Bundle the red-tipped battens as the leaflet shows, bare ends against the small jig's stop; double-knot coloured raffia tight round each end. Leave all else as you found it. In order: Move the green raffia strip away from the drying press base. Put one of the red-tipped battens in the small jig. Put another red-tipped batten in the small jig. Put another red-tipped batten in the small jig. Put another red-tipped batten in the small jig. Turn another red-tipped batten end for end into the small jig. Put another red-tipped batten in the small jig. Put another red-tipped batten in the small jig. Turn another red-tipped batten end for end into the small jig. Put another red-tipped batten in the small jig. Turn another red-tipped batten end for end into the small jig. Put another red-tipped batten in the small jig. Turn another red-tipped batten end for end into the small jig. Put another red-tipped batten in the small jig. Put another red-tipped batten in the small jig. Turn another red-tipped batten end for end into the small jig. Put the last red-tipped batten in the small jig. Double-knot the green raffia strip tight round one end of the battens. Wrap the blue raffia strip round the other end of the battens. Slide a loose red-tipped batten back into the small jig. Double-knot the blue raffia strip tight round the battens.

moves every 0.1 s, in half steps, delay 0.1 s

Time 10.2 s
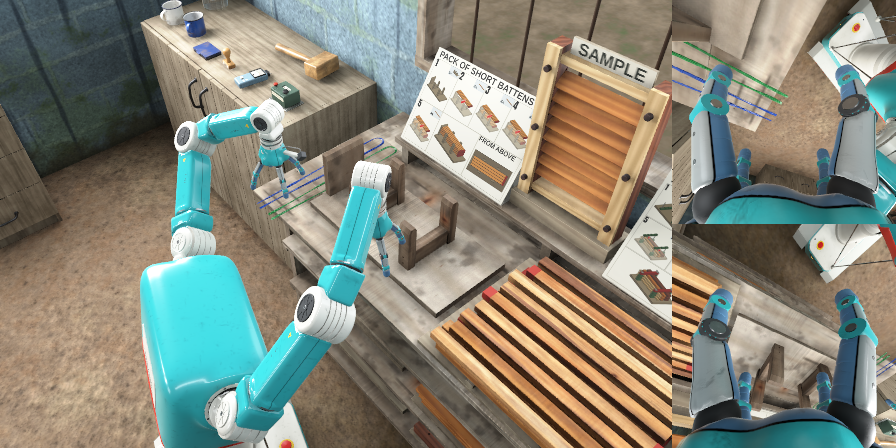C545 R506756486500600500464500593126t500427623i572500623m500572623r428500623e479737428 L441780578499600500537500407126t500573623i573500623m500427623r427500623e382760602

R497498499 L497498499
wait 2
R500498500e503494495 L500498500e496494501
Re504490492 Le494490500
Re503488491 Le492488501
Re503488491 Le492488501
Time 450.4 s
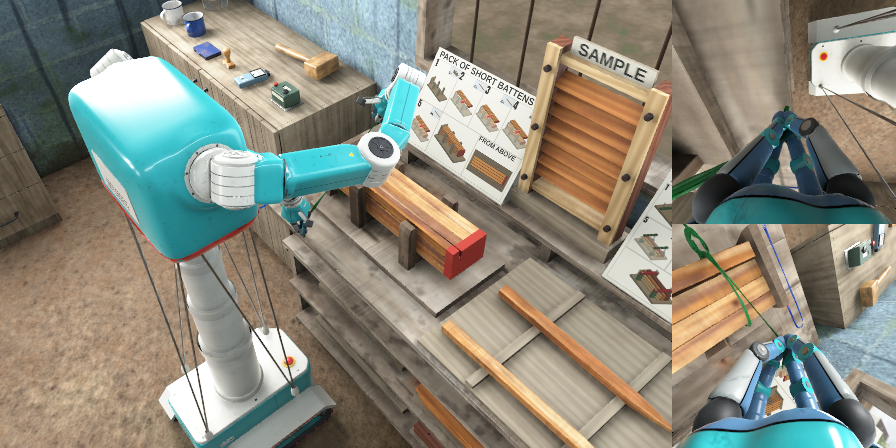C545 R515749604470582548560478577000t500496624i506500627m500504627r493500625e507709511 L455815562511599507477509403000t500506626i504500627m500495627r495500628e389759599

hold
hold
hold
hold
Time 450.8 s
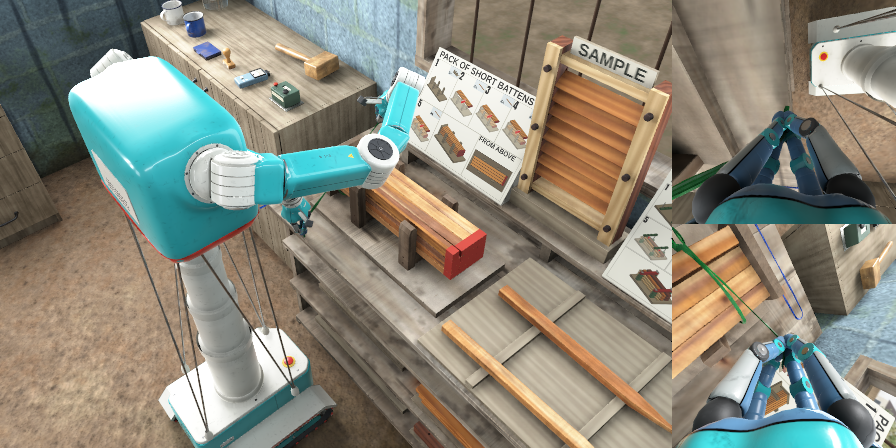C545 R517751606473582551567477571000t500496624i506500627m500504627r493500625e506710511 L455815562511599507477509403000t500506626i504500627m500495627r495500628e389759599

hold
R503494501 L497498497
R506490504 L497500497
hold
L497498499
hold
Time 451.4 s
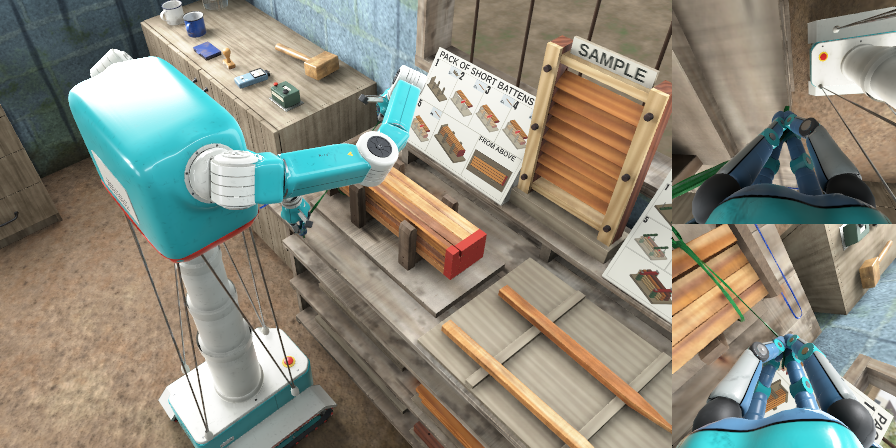C545 R518750606473582551567477571000t500496624i506500627m500504627r493500625e506710512 L454815562511599507477509403000t500506626i504500627m500495627r495500628e389759599

hold
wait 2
R503492503 L497498499
R506490504 L497500497
R503492503
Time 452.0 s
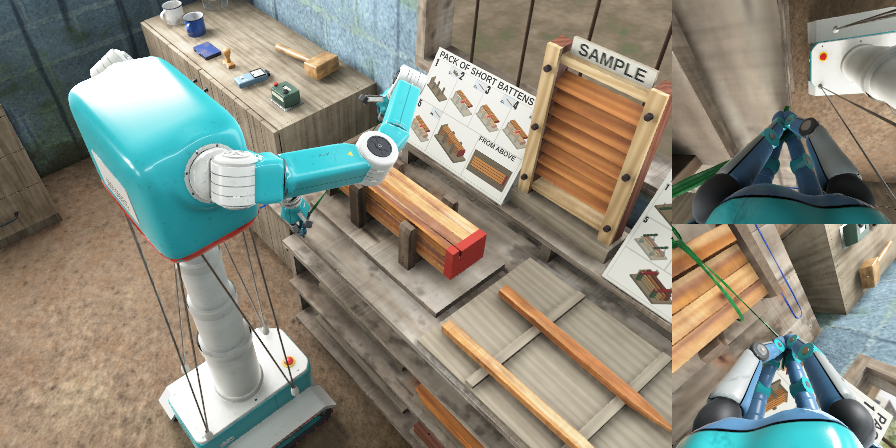C545 R518750606473582551567477571000t500496624i506500627m500504627r493500625e506709512 L454815561511599507477509403000t500506626i504500627m500495627r495500628e389759599

L497498499
hold
hold
R501494504 L497498499
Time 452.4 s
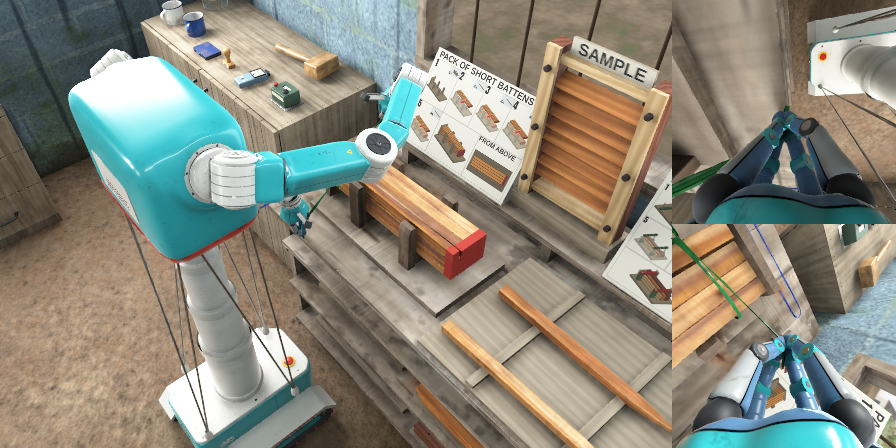C545 R519749607473582551567477571000t500496624i506500627m500504627r493500625e506709513 L454816561511599507477509403000t500506626i504500627m500495627r495500628e388759599

R506490504 L497500497
hold
Lm500542467
Lm500542467
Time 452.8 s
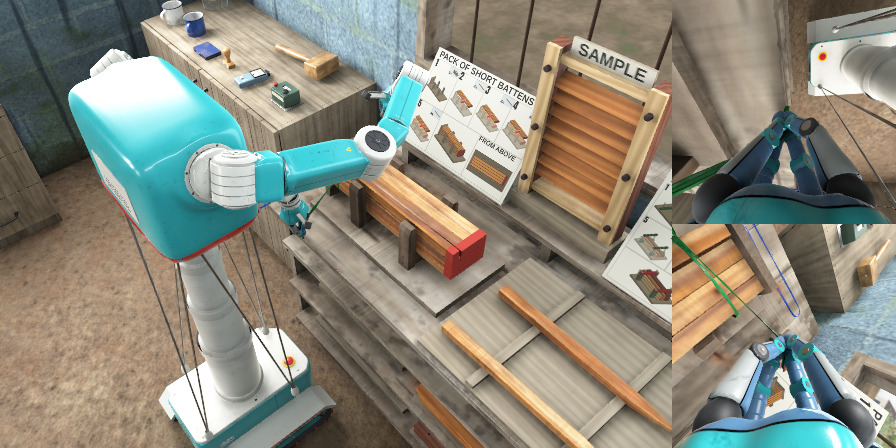C545 R520748608473582551567477571000t500496624i506500627m500504627r493500625e505708514 L454816561511599507477509403000t500506626i504500627m500495627r495500628e388760598

Lm500542467
R500496500 L497496499m500542467
R503494503 L497498497m500542467
R506490504 L495500497m500542467
Lm500542467
Lm500542467
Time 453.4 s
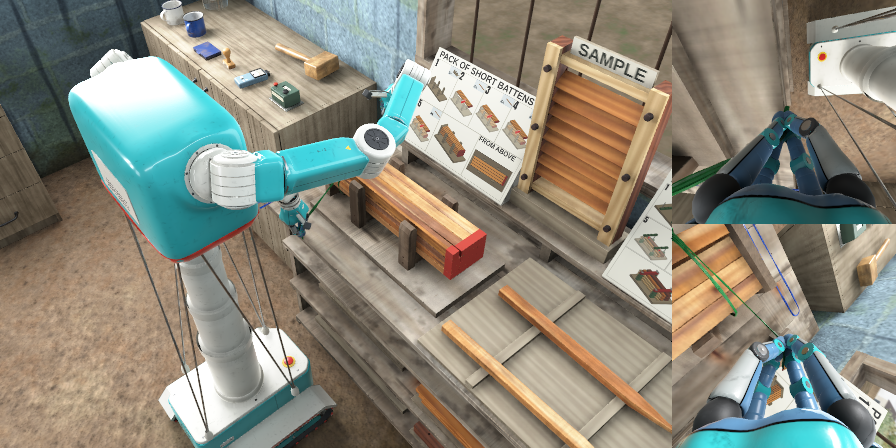C545 R521748608473582551567477571000t500496624i506500627m500504627r493500625e505707516 L453816561511599507477509403000t500506626i504500627m500495627r495500628e388760598

Lm500542467
Lm500542467
R500496500 Lm500542467
R503494503 L497498499m500542467
R504490505 L497500497m500542467
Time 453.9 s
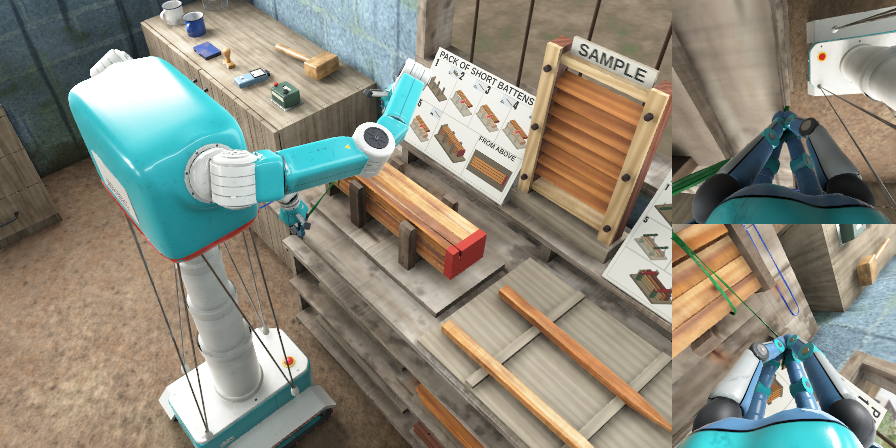C545 R521747609473582551567477571000t500496624i506500627m500504627r493500625e504707516 L453816561511599507477509403000t500506626i504500627m500495627r495500628e388760598

R503492503 Lm500542467
Lm500542467
R499496498 Lm500542467
Lm500542467
R500496500 Lm500542467
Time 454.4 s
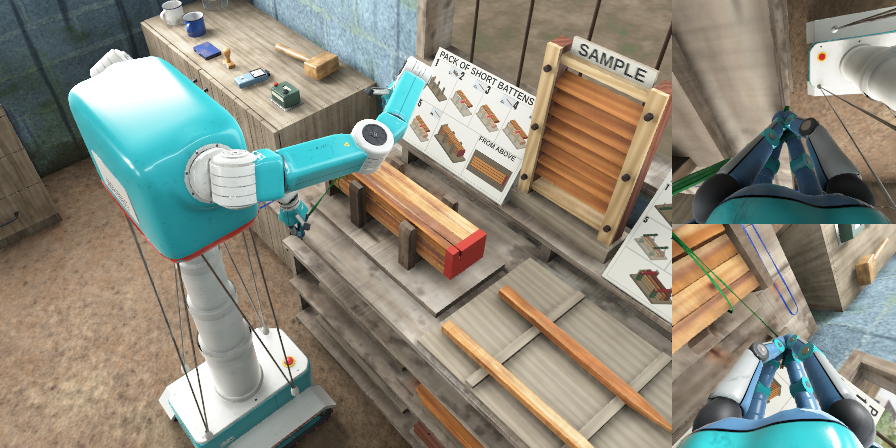C545 R522747609473582551567477571000t500496624i506500627m500504627r493500625e504706517 L453816560511599507477509403000t500506626i504500627m500495627r495500628e388760598

R503494501 L497498497m500542467
R506490504 Lm500542467
L497498497m500542467
L497498499m500542467
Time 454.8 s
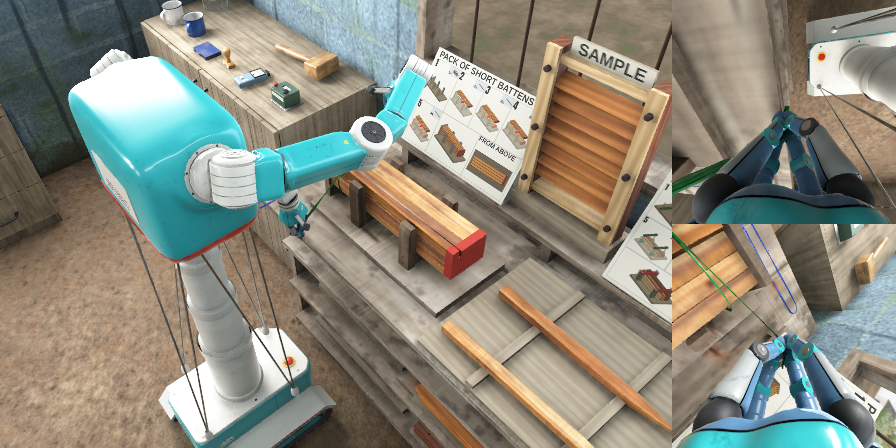C545 R523746610473582551567477571000t500496624i506500627m500504627r493500625e503705519 L453816560511599507477509403000t500506626i504500627m500495627r495500628e388760598

Lm500542467
Lm500542467
Lm500542467
R503494501 L497500499m500542467
R506490504 L495500497m500542467
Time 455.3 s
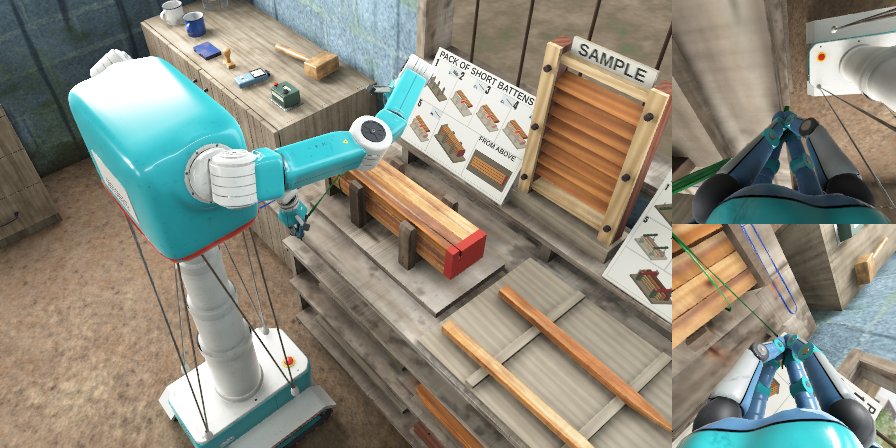C545 R523746610473582551567477571000t500496624i506500627m500504627r493500625e503704519 L452816560511599507477509403000t500506626i504500627m500495627r495500628e387760598

Lm500542467
Lm500542467
Lm500542467
L499498498m500542467
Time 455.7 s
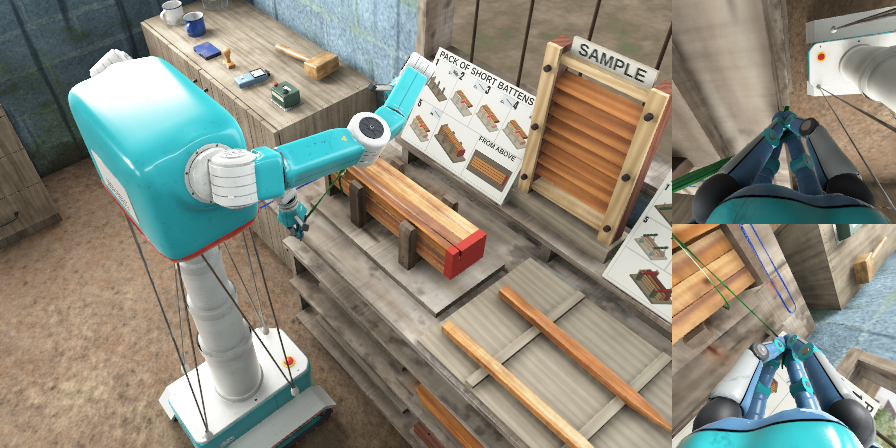C545 R524745611473582551566477571000t500496624i506500627m500504627r493500625e502703521 L452817560511599507477509403000t500506626i504500627m500495627r495500628e387760598

R500496500 Lm500542467
R503494503 L497498497m500542467
R506490504 Lm500542467
L497500497m500542467
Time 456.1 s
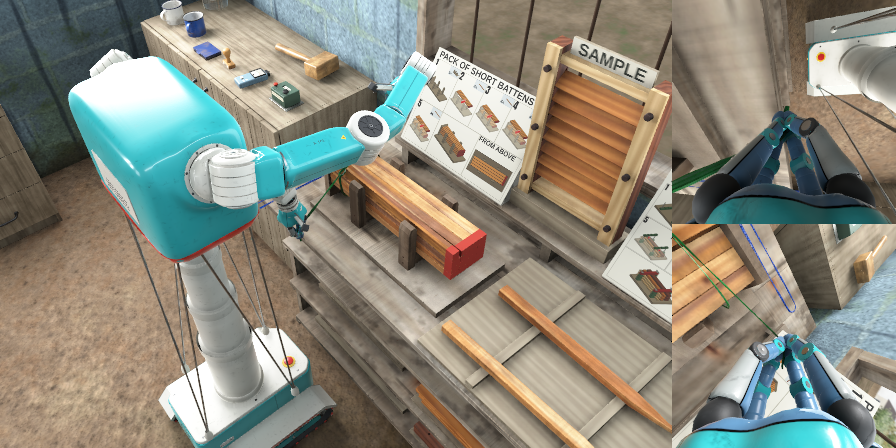C545 R525745611473582551567477571000t500496624i506500627m500504627r493500625e502703522 L452817560511599507477509403000t500506626i504500627m500495627r495500628e387760598

Lm500542467
Lm500542467
Lm500542467
L497498499m500542467
L492500496m500542467
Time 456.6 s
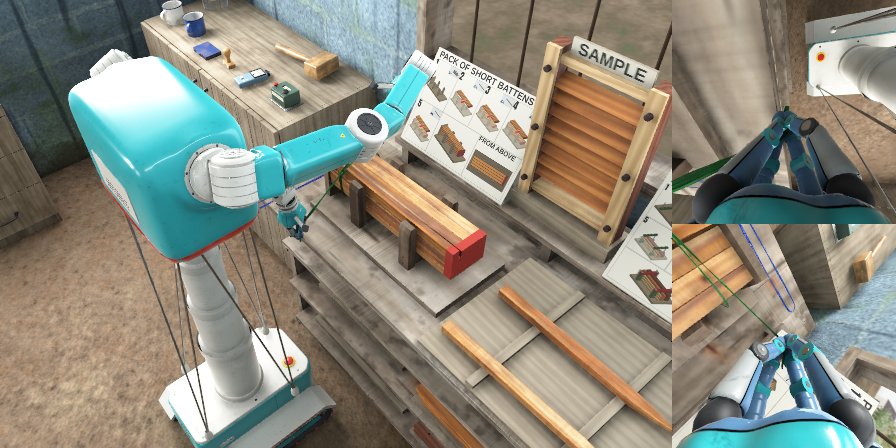C545 R525744612473582551567477571000t500496624i506500627m500504627r493500625e501702523 L452817559511599507477509403000t500506626i504500627m500495627r495500628e387760598

L489504493m500542467
Lm500542467
L497500497m500542467
Lm500542467
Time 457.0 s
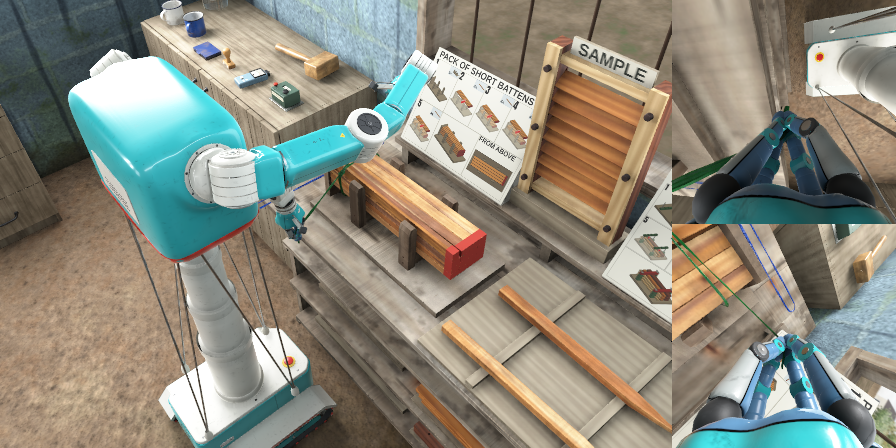C545 R525744612473582551567477571000t500496624i506500627m500504627r493500625e501702523 L450818558511599507477509403000t500506626i504500627m500495627r495500628e386761597

Lm500542467
L497498499m500542467
L494500496m500542467
L489504493m500542467
Lm500542467
Lm500542467
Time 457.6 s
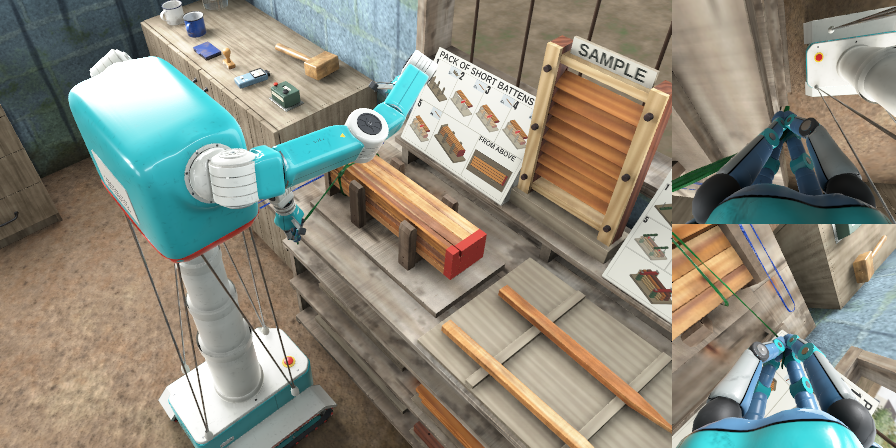C545 R525744612473582551567477571000t500496624i506500627m500504627r493500625e501702523 L449818558511599507477509403000t500506626i504500627m500495627r495500628e385761597

Lm500542467
Lm500542467
L497500499m500542467
L494502496m500542467
L491504492m500542467
L491502492m500542467
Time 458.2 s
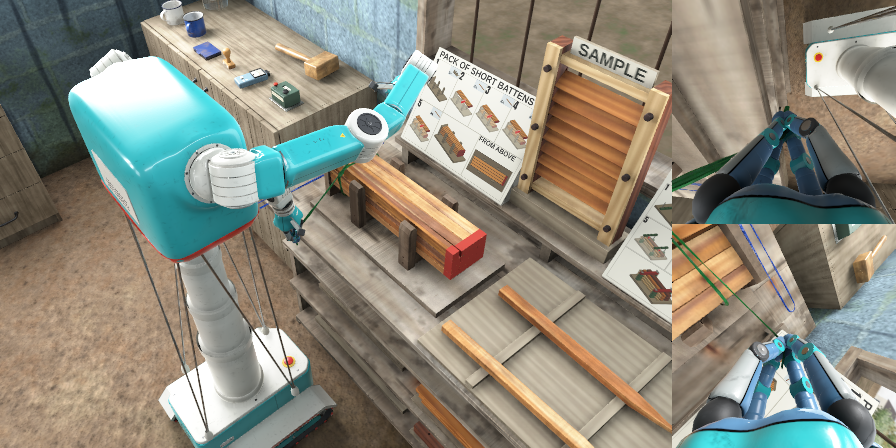C545 R525744612473582551567477571000t500496624i506500627m500504627r493500625e501702523 L449819558511599507477509403000t500506626i504500627m500495627r495500628e385762597

Lm500542467
Lm500542467
Lm500542467
L497500497m500542467e502498506
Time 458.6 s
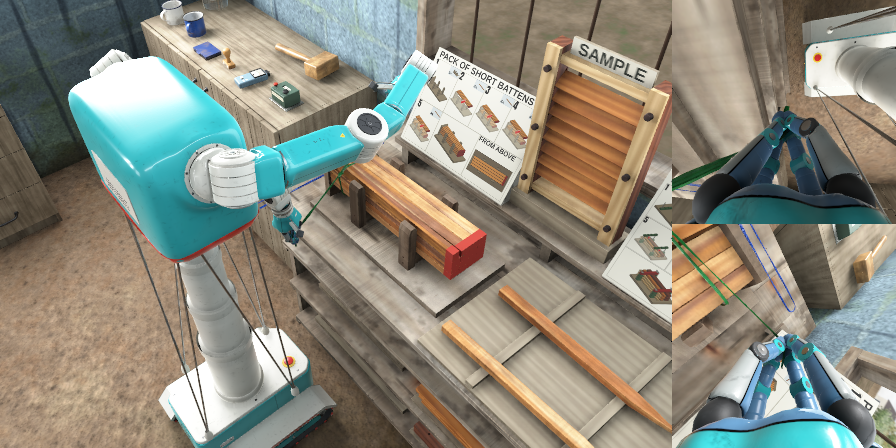C545 R525744611473582551567477571000t500496624i506500627m500504627r493500625e501702523 L448819557511599507477509403000t500506626i504500627m500495627r495500628e384762596

R500494500 L492504494m500542467
L489506493m500542467
R500494500500500500500m500461469 Lm500542467
L494500496m500542467
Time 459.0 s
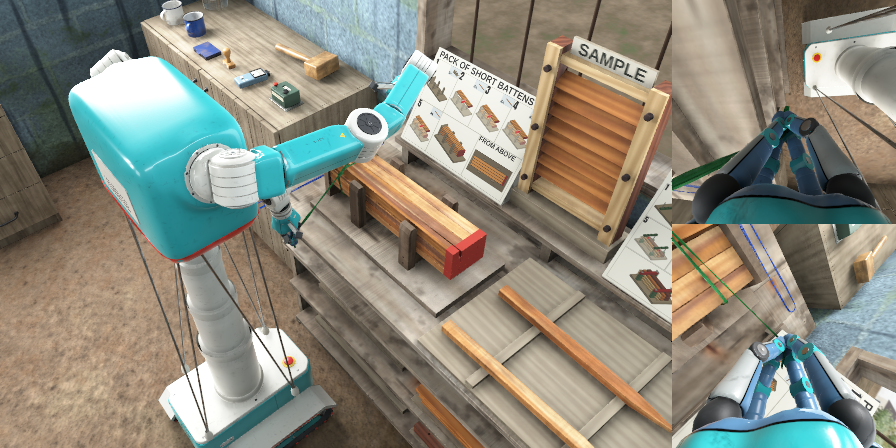C545 R525744612473582551567478571000t500496624i506500627m500504627r493500625e501702523 L447820556511599507477510403000t500506626i504500627m500495627r495500628e384762597

Lm500542467
Lm500542467
R500496500500502500500 Lm500542467
R505496503503510503500 L500496500m500542467
R511498507506520504500 L503492503m500542467
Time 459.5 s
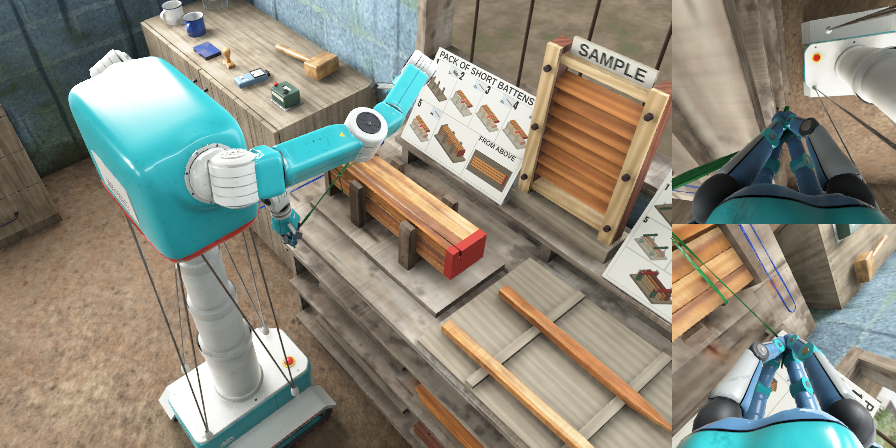C545 R525744612473582551567478571000t500496624i506500627m500504627r493500625e501702523 L447820556511599507477509403000t500506626i504500627m500495627r495500628e384762597

R513500508506524506500 L508490504m500542467
R513500508506524506500 L508490506m500542467
R514502510508524506500e508510487 L506490506m500542467
R511502509508524506500e510510484 L506488506m500542467
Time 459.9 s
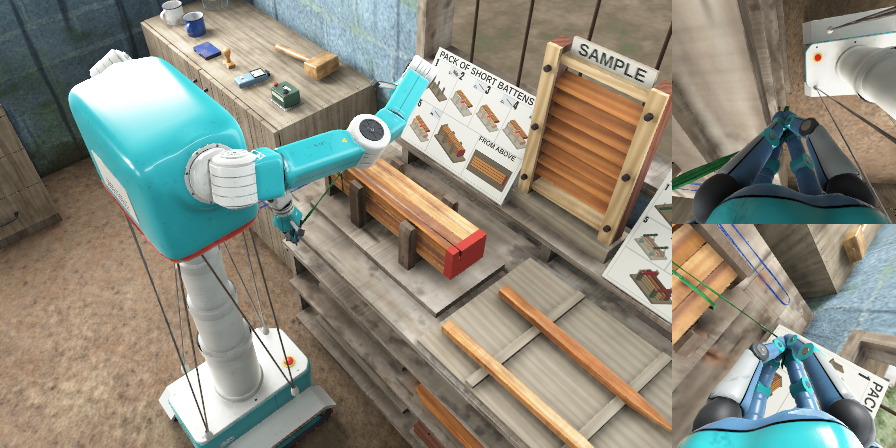C545 R528745614479578558579479557000t500496624i507500627m500504627r493500625e502704521 L449818557511599507477509403000t500506626i504500627m500495627r495500628e385761597

R511500509506524506500e506508487 L508488506m500542467
R511502509507524508500 L508488506m500542467
R511502509507524508500 L508488506m500542467
R513502508506524506500 L508490506m500542467
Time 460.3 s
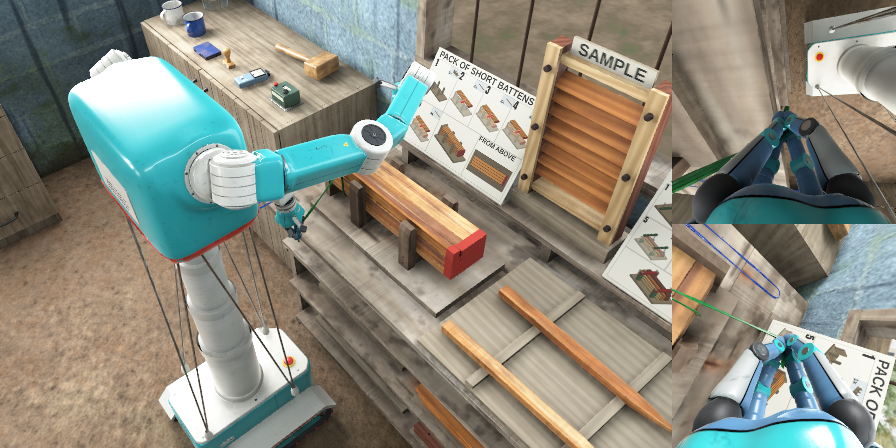C545 R531746616486574566589481541000t500496624i507500627m500504627r493500625e503706518 L451816559511599507477509403000t500506626i504500627m500495627r495500628e387761598

R511502509506524506500 L505492503m500542467
R511502507506522506500 Lm500542467
R506500504503514503500 Lm500542467
Lm500542467
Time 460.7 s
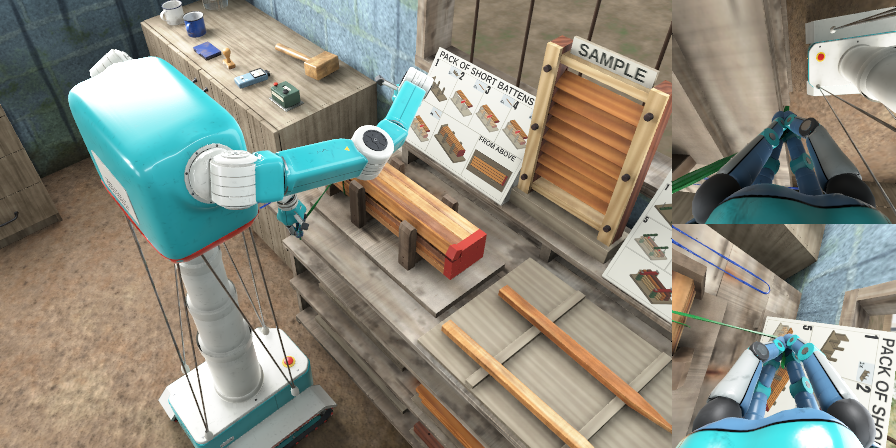C545 R533748618493571570596484525000t500497624i507500627m500504627r493500625e504709516 L452815560511599507477509403000t500506626i504500627m500495627r495500628e387760598

R503494501 Lm500542467
Lm500542467
Lm500542467
R500494500502500499500 Lm500542467
L494504496m500542467
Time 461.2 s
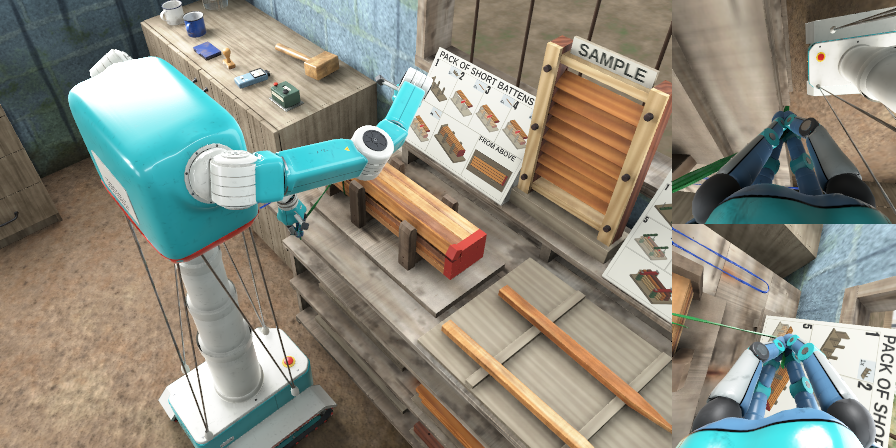C545 R533748618494571570596485524000t500497624i507500627m500504627r493500625e504709516 L452815560511599507477509403000t500506626i504500627m500495627r495500628e387760598

L492506494m500542467
L492504494m500542467
Lm500542467
Lm500542467
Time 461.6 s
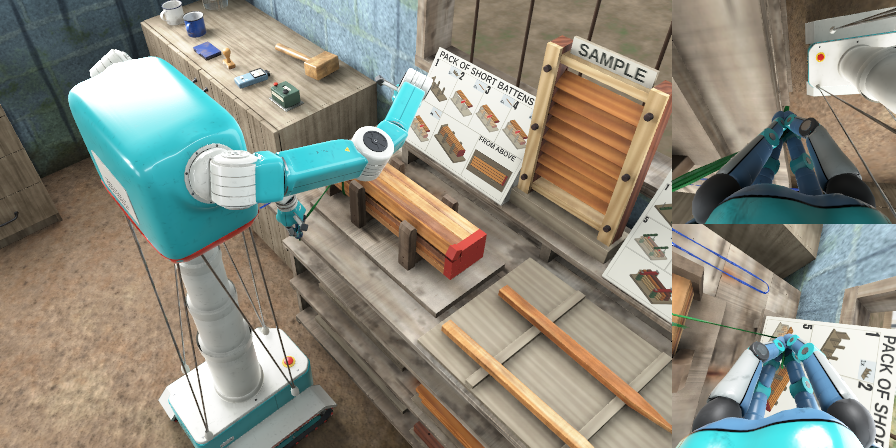C545 R533748618494571570596485524000t500497624i507500627m500504627r493500625e504709516 L451816559512599507477509403000t500506626i504500627m500495627r495500628e387760598

Lm500542467
Lm500542467
L492504496m500542467
L489506493m500542467
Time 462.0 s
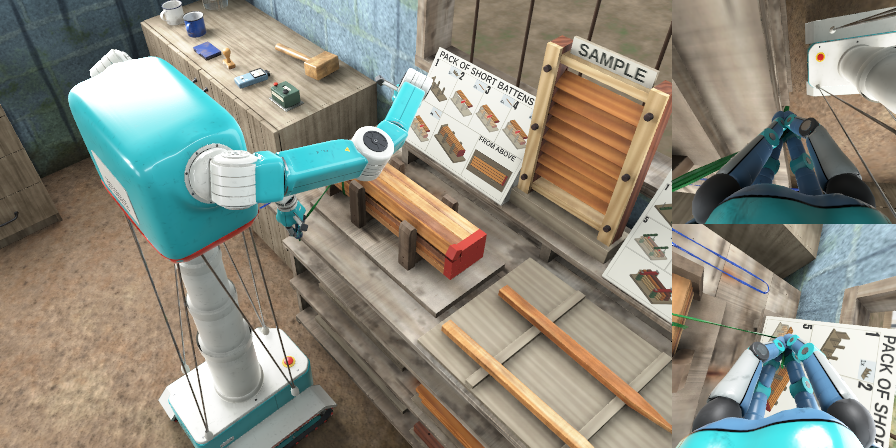C545 R533748618494571570596485524000t500497624i507500627m500504627r493500625e504709516 L451816559512599507477509403000t500506626i504500627m500495627r495500628e387760598

Lm500542467
L494504496m500542467
L494504496500500500500m500542467
Lm500542467
Lm500542467
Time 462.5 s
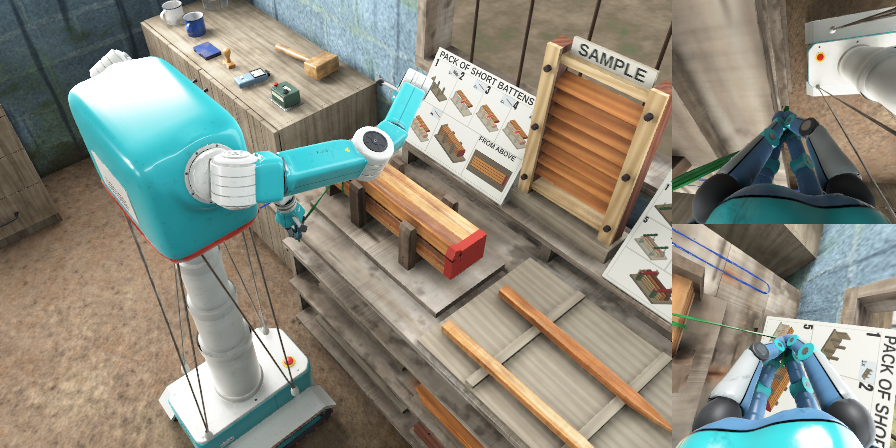C545 R533748618494571570596485524000t500497624i507500627m500504627r493500625e504709516 L451816559512599507477510403000t500506626i504500627m500495627r495500628e386761598

Lm500542467
Lm500542467
L492506494m500542467
L489508493m500542467
L489506493m500542467
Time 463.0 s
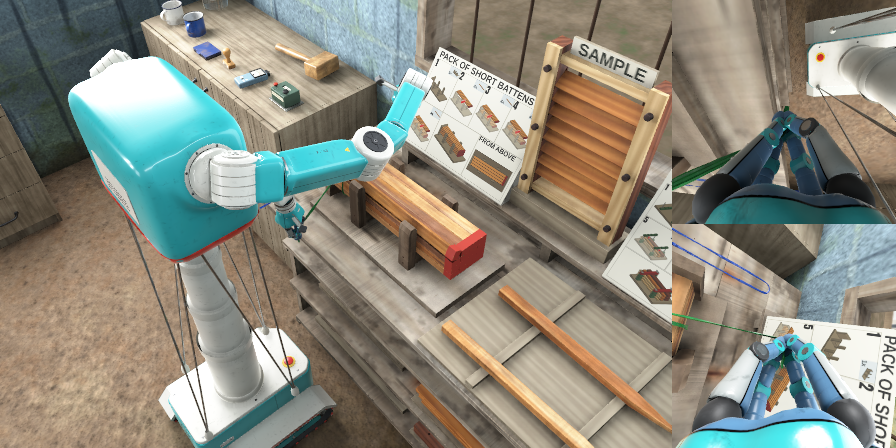C545 R533748618494571570596485524000t500497624i507500627m500504627r493500625e504709516 L450817558512599507477510403000t500506626i504500627m500495627r495500628e386761598

Lm500542467
Lm500542467
Lm500542467
R504490501501498497500 L492506494m500542467
R499490498501492496500 L489508493m500542467
R494488496498486494500 L486512490m500542467
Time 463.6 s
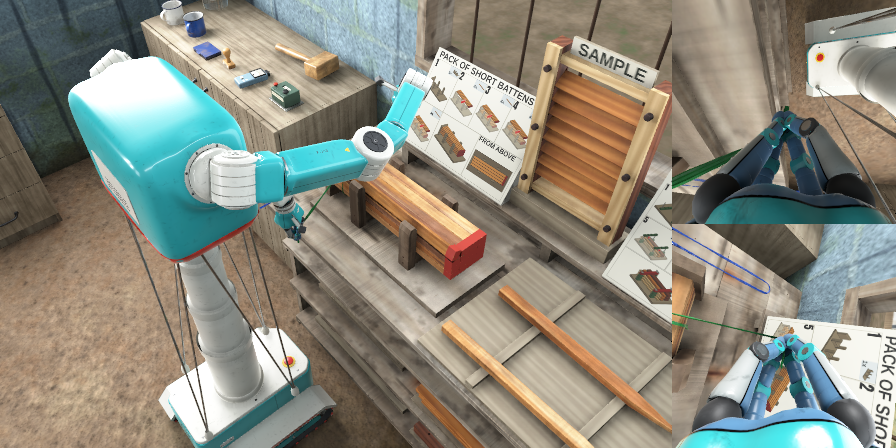C545 R533748618493571570596485525000t500497624i507500627m500504627r493500625e504709516 L450817558512599507478510403000t500506626i504500627m500495627r495500628e386761598

R493488492498482492500 L486514488m500542467
R491488490498480492500 L486512488m500542467
R491488490496480493500 L486512490m500542467
R491490490496480493500 L486512490m500542467
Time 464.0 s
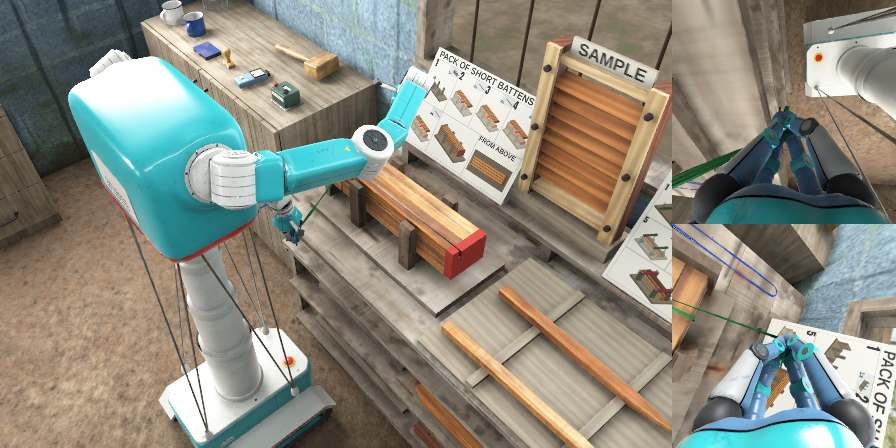C545 R530748616487573567591482537000t500497624i507500627m500504627r493500625e504708516 L448819557512599507478510403000t500506626i504500627m500495627r495500628e385762597

R489490491498478492500 L487508494m500542467
R489490491498480494500 Lm500542467
R492492494497488497500 Lm500542467
Rm500460468 Lm500542467
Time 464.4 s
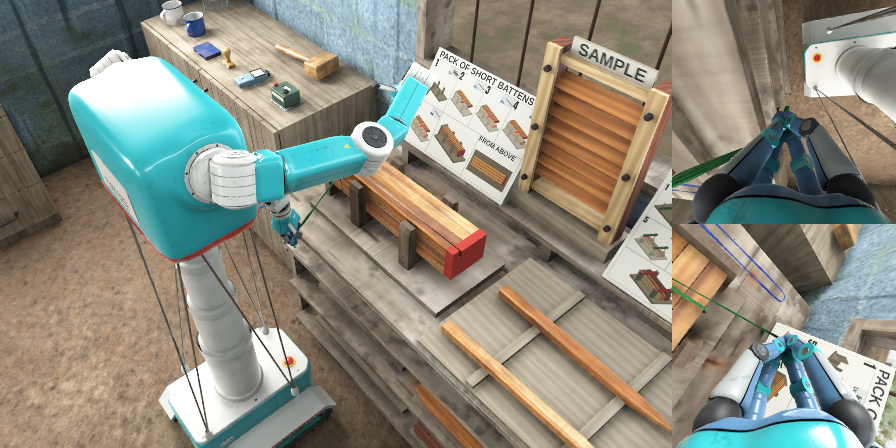C545 R528747614481576562584479551000t500496624i506500627m500505627r494500625e504707517 L447820556512599507477510403000t500506626i504500627m500495627r495500628e384762596

Ri463500469 Lm500542467
Lm500542467
Rt500528477i459500462m500456461r537500465 Lt500469475i455500462m500546460r544500461
R497492497502504499500t500531473i456500455m500453454r540500458 L500494500t500466471i452500454m500549452r547500453
R494486496503506501500t500532472i456500454m500452452r541500457 L503490503t500465470i451500453m500550451r547500452
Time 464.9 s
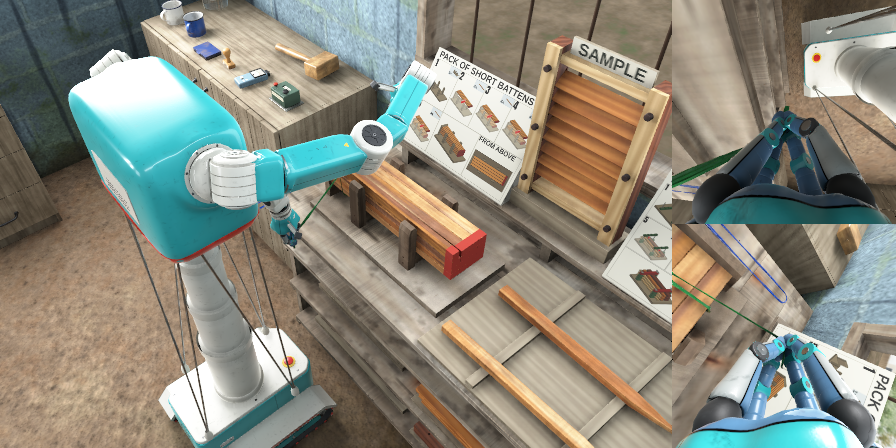C545 R528747614480577561583480552000t500496624i506500626m500505627r494500625e503706518 L447820556512599507477510403000t500506626i504500627m500495627r495500628e384762596

R496484493501508504500 L506486504i451500452
R494484496502510506500 L508486504
R498486501504512505500 L508488506r547500452
R503486501504514505500 L508488506
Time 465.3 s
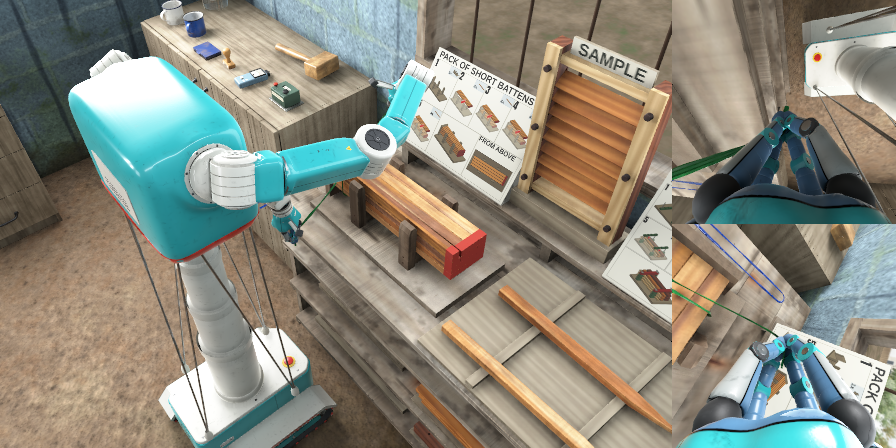C545 R527744613482575563586481547000t500497624i506500626m500504627r494500625e505707514 L448818557512599507477510403000t500505625i504500627m500495627r495500627e385762597

R506492504503512503500 L509492508
R508498506503508501500 L509494508
R508504506501504502500 L506496504
R506506506
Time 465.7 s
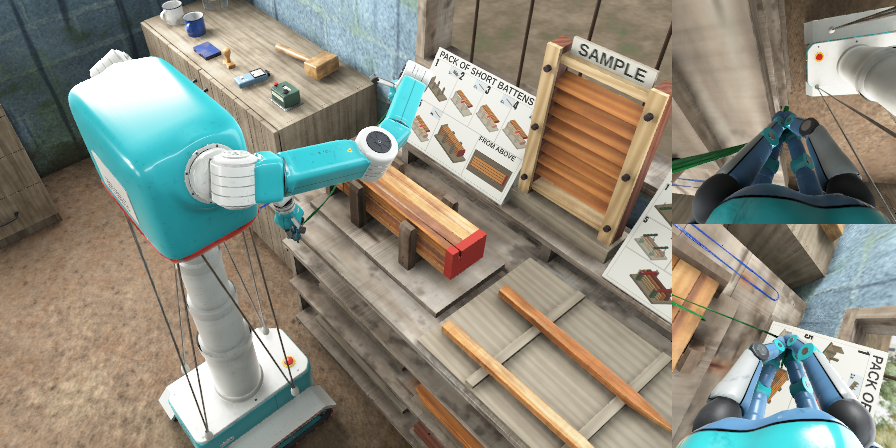C545 R528743614486574566590482539000t500497624i506500626m500504627r494500625e506707513 L450817558512599507477510403000t500505625i504500627m500495627r495500627e386761597

hold
R500498500
hold
hold
hold
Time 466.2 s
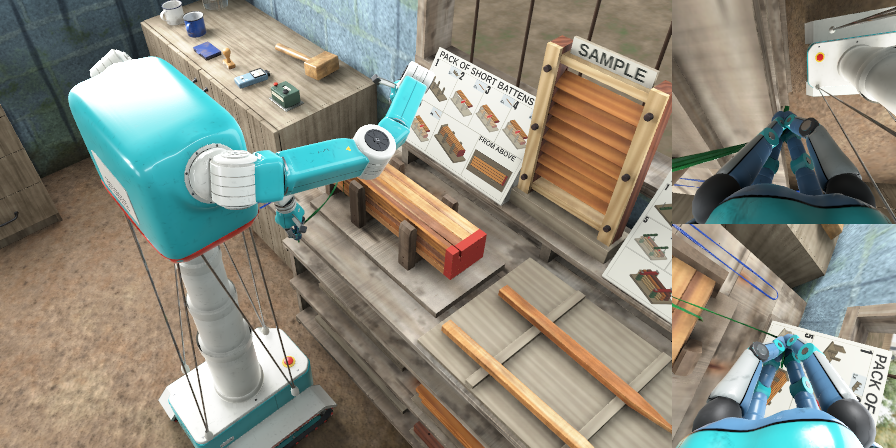C545 R529744615486574566591483539000t500497624i506500626m500504627r494500625e505707515 L450817559512599507477510403000t500505625i504500627m500495627r495500627e386761597

R503496501 L497500499
R503494503 L495502497
hold
hold
L499498498
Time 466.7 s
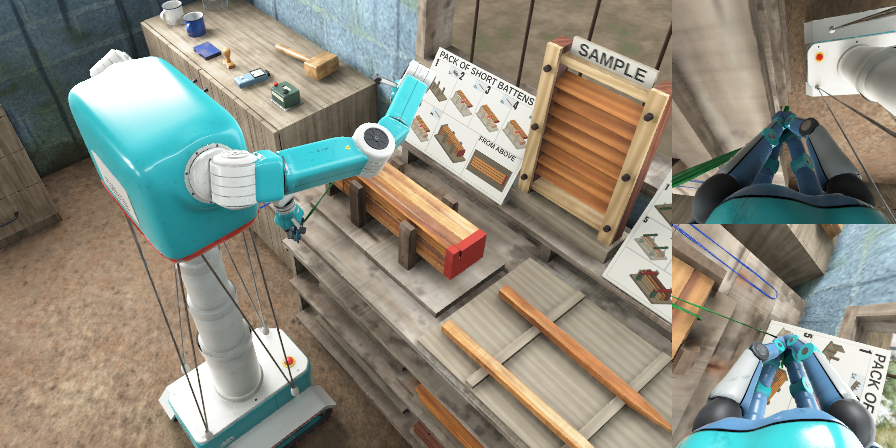C545 R530744616486574566591483539000t500497624i506500626m500504627r494500625e504707516 L450818558512599507477510403000t500505625i504500627m500495627r495500627e386761597

hold
R500496500
R503494501 L497500497
R503492501 L494500496
hold
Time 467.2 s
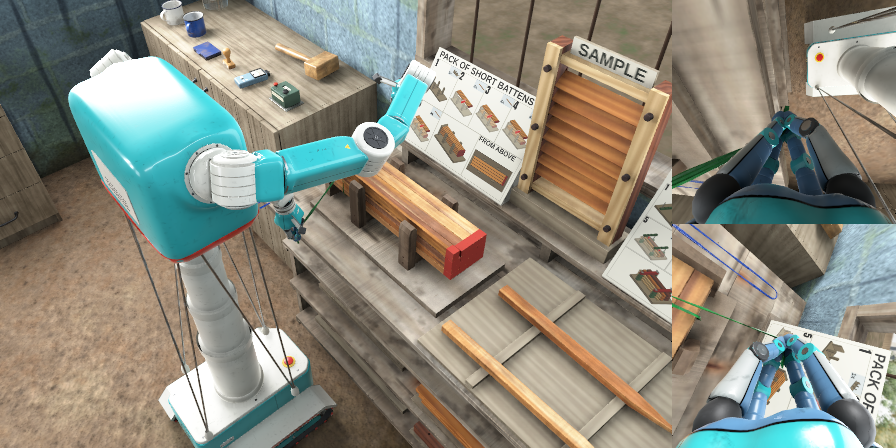C545 R530744616486574566591483539000t500497624i506500626m500504627r494500625e504707516 L450818558512599507477510403000t500505625i504500627m500495627r495500627e386761597

R502494499502502499500
hold
R502494499
L497502497
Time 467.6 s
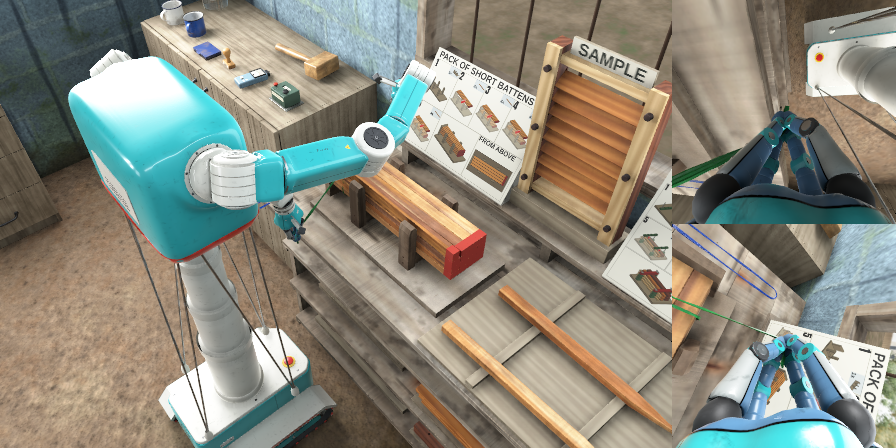C545 R530744616486573566591483538000t500497624i506500626m500504627r494500625e504707516 L450818558512599507477510403000t500505625i504500627m500495627r495500627e385761597

R503492503 L494504496
R505490503 L492504494e501500504
Le501498504
hold
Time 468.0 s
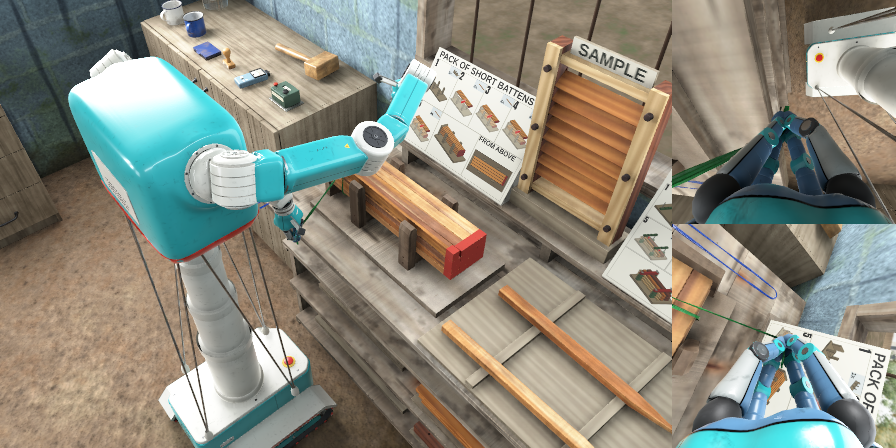C545 R530744616486574566591483538000t500497624i506500626m500504627r494500625e504706517 L449818558512599507478510403000t500505625i504500627m500495627r495500627e386761597

hold
R503492501
hold
hold
R505490503 L492504494
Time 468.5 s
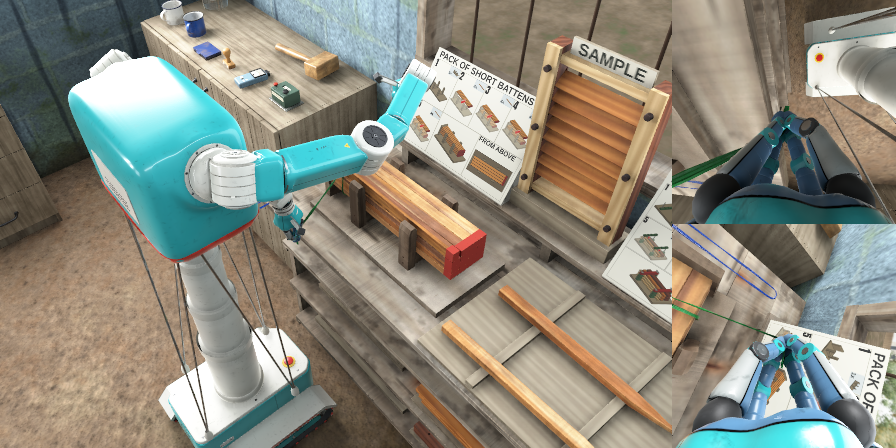C545 R531744616486574566591483538000t500497624i506500626m500504627r494500625e504706517 L449818558512599507478510403000t500505625i504500627m500495627r495500627e386761598

R506488504 L491506492
hold
R505488503
hold
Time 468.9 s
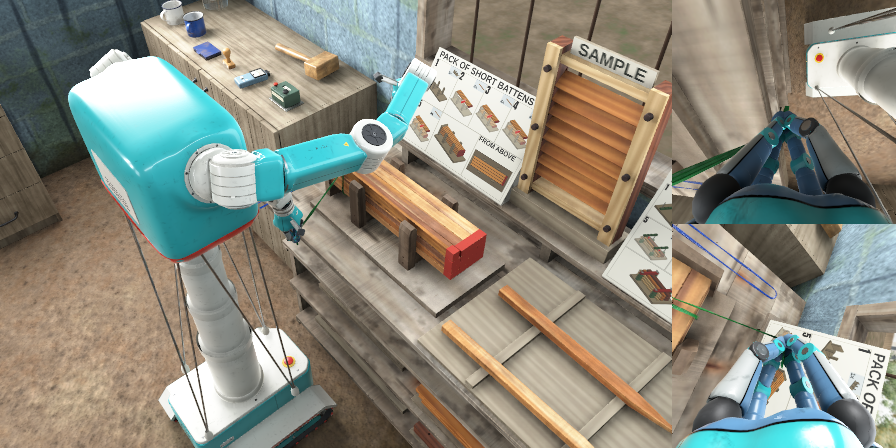C545 R531743617486574566591483539000t500497624i506500626m500504627r494500625e503706518 L449818557512599507478510403000t500505625i504500627m500495627r495500627e386761597

hold
R506486504 L490506495
R508484504 L487506494
R508486504 L487506494
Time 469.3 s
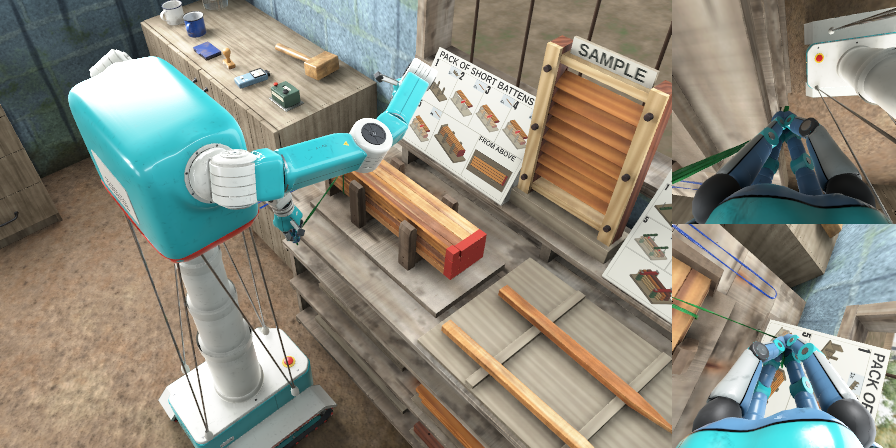C545 R531743617486574566591483539000t500497624i506500626m500504627r494500625e503705518 L449819557512599507478510403000t500505625i504500627m500495627r495500627e385761597

hold
L492506494
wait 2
R508484506 L489508493
R510482505 L487508492
